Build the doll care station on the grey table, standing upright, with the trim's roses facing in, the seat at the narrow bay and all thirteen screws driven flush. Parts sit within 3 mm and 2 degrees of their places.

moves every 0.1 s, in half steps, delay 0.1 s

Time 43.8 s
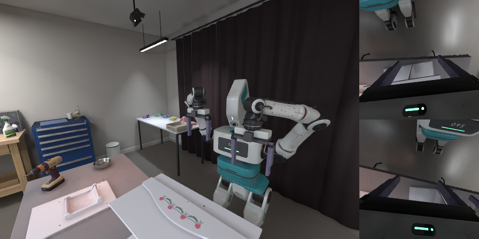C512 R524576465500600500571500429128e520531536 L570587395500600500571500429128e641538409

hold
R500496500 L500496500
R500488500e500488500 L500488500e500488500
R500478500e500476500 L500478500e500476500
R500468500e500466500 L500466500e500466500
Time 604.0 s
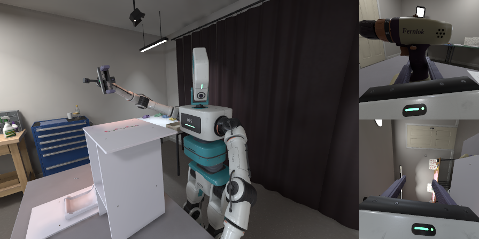C512 R425489416553500415509599506090e430525525 L484650270453501412414479546047e550593368

L502508498
hold
hold
hold
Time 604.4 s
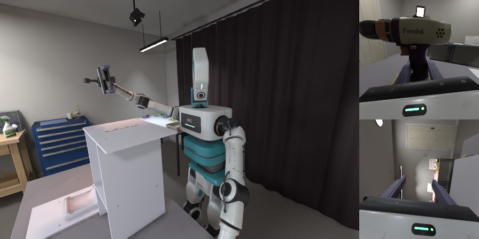C512 R425489416553500415509599506090e430525525 L483652269453501412413481546047e546597371

hold
L500494500500500500500
hold
hold
hold
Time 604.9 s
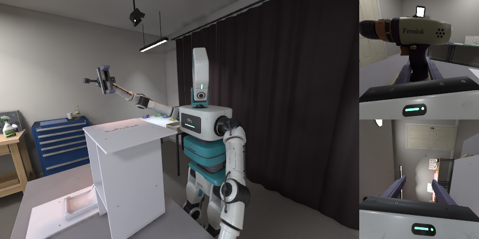C512 R425489416554500416509599506090e430525525 L483652269453501411413481546047e546597371

L500494502
hold
hold
hold
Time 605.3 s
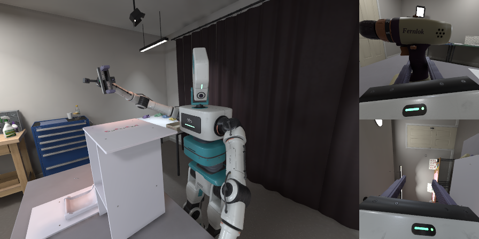C512 R425489416553500416509599506090e430525525 L483652269453501412413481546047e546597371

L500492502
hold
hold
L500492500498500500500
L500498500500500500540
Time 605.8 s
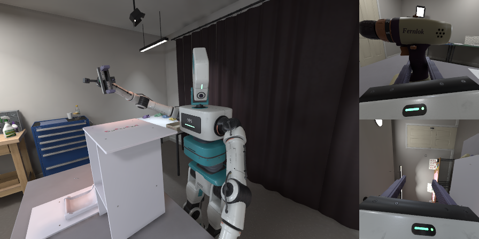C512 R425489416553500416509599506090e430525525 L483652270453501412413480546047e547596371

L500496500500500500540
L500496500500500500540
L500498502498500500540
L500500502500502500540
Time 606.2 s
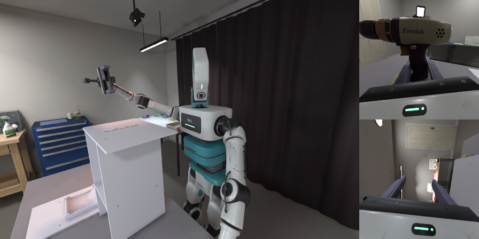C512 R425489416553500416509599506090e430525525 L484650269454500411413481545061e546597371

hold
hold
hold
L500502502
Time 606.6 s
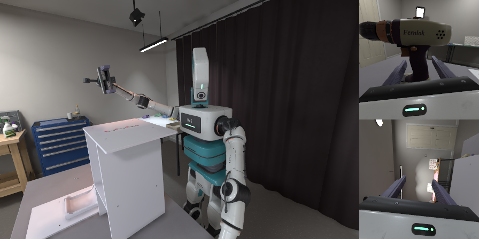C512 R425489417553500415509599506090e430525525 L483651269453500412413481546090e546597371

hold
hold
hold
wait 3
L498502498
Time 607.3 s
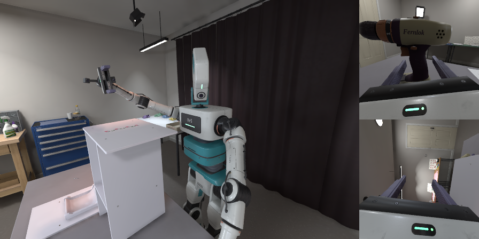C512 R425489417553500416509599506090e430525525 L483651270453501412413481546089e547597371

L498502498502498500500
hold
L502500498500500500500
hold
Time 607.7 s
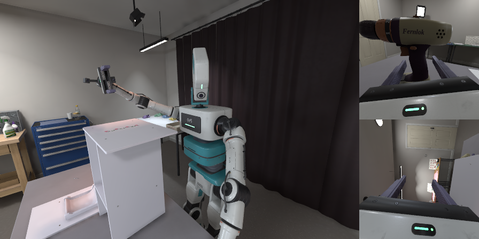C512 R425489417553500416509599506090e430525525 L483652269454501411413480545089e546597371

R502502500500500502500 L500502504
R520508501492494512500 L513500522
R542516505485490527500 L527498541
R539518517477492539500 L534494557
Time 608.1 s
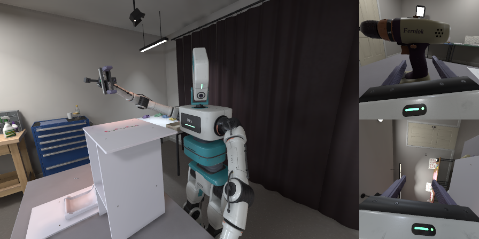C512 R429491417557501418499600500090e429527526 L486652274453501412413480546089e553593367

R517514531468496547500 L536490567
R478512547462504551500 L529484579502504506500
R440512556460512549500 L517478589508508512500
R412518565459518545500 L497468600517516521500
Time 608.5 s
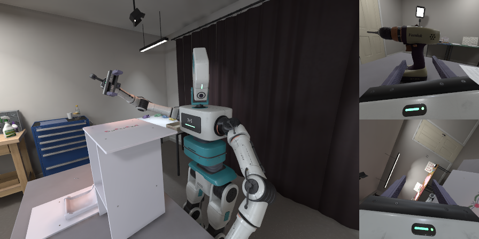C512 R428493425555500416467592478090e427531533 L492650288452502412415477547089e563588363

R396528569463522541500 L478458609525524531500e554456486
R390538570471524539500 L468452613529528535500e548460490
R394548569477522537500 L464450615529528537500e540466495
R404560571481520535500 L464448615529528539500
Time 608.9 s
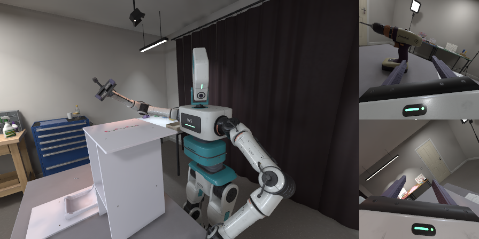C512 R405500440541493409436569466090e425541544 L487641312437506423431450552089e576579361

R412572573485520533500 L464448617529530539500
R424584575489518530500 L464448617529530537500
R438592572491514532500 L466448617531528537500
R456602569495510532500e509538544 L466446617531528537500
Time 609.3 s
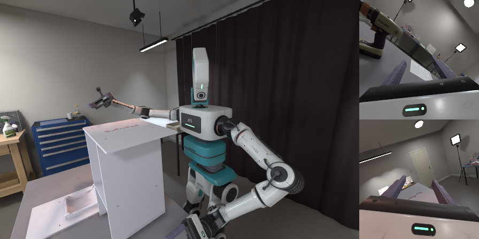C512 R387517456530492405417547470090e426550554 L480629338421502438460423549089e582575361

R472610569497504532500e515538544 L466446617529530537500
R496614564497498532500e515538540 L468446617529530537500e488512500
R518618559499490532500 L470448615529528537500e476516499
R542616551499482530500 L470444613529528537500
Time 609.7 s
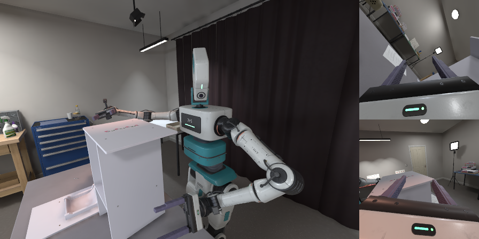C512 R383541471530496405408524470090e429560564 L473618363411491456493406533089e582576361

R563612544497476526500 L470446613529528537500
R577600537495472522500 L473450605527526535500
R583582533495470516500 L477454595525522531500
R575562524494474512500 L483462577519518523500
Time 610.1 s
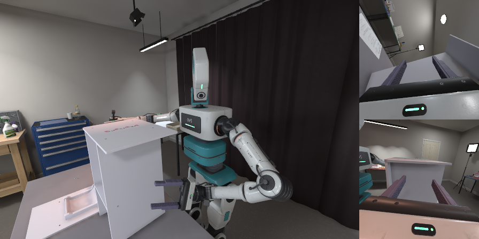C512 R397564480546500411412506454090e433568571 L467606387408474470523403511089e575583362

R559544518496480508500 L488472556515514518500e468520507
R536526511498486504500 L493484532508508512500
L496494512502504504500
R502502498500498500500
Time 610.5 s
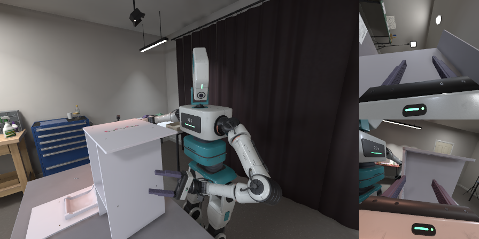C512 R408573484557500418418500443090e436572573 L464601398409466475535406499089e568588364

hold
hold
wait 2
R498502498
hold
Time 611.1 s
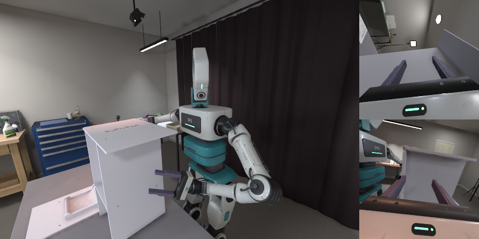C512 R408573483558500418418500442090e436572573 L464601398409467475535406499089e568588364

R498502498
hold
hold
B501500502
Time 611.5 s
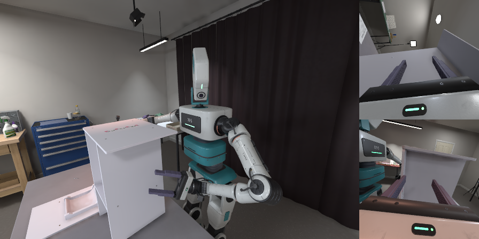C512 R407573483558500418418500442090e435572572 L464601398409467475535406499089e568588364

B508500512
B519500527
B526501537
R496502494 L498504496 B523501533
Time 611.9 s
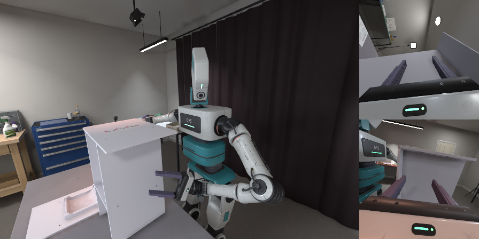C512 R404573473562500421421500438090e424572561 L465601391411467470535406501089e571588362

B513500518
R504496506 L502496504
hold
hold
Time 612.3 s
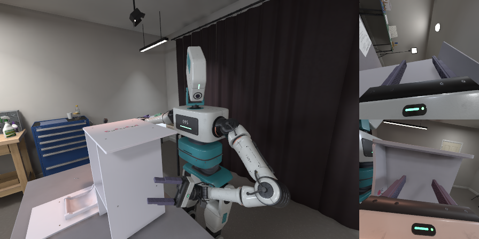C512 R400573463566500425425500434090e419572555 L466601384412467466535406503089e573588361

hold
hold
hold
R500502500 L500502500
R500514500e500514500 L500514500e500514500
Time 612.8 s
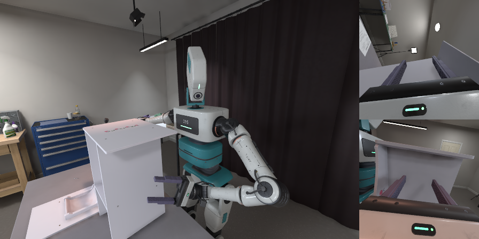C512 R400573464566500424424500434090e419572556 L466601384412467466535406503089e573588361

R500530500e500530500 L500530500e500530500
R500542500e500542500 L500544500e500542500
R500550500e500546498 L500550500e498546502
R500548500e500544498 L500548500e498544502
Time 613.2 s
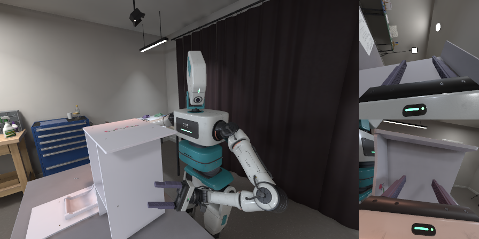C512 R400580464566500424424500434090e419578556 L466608385412467466535406503089e572594361

R500542500e500540500 L500542498e500540500
R500540500e500540500 L500540500e500540500
R500538500e500538500 L500538500e500540500
R500534500e500536500 L500532500e502536498
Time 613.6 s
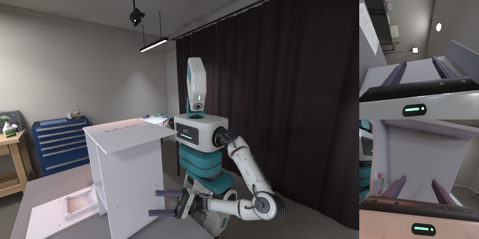C512 R400590464566500424424500434090e419587555 L466618385412467466535406503089e572603362

R500520500e500530502 L500520500e504528496
hold
hold
R500500500 L500500500
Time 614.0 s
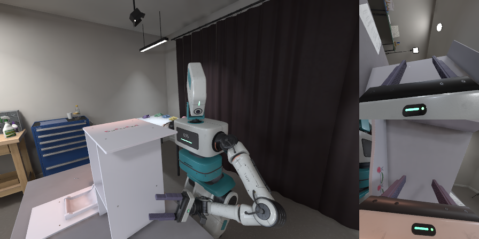C512 R400593464566500424424500434090e419593556 L466621384412467466535406503089e573609361

hold
hold
E494500
E475503
